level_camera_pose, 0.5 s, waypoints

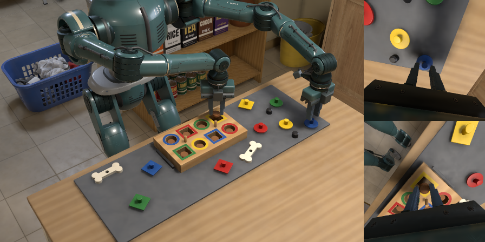R 104 1000 1223, 0 100 1, 100 0 1, 26. L 440 1014 1215, 0 100 0, 82 0 57, 27. Base. Camera 1073, -1 65 76, 100 2 0
R526750556500600501600500501026 L610754554500600500582500557027 B500500500

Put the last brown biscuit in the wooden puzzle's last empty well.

R526754556500600501600500501023 L610759554500600500582500557027
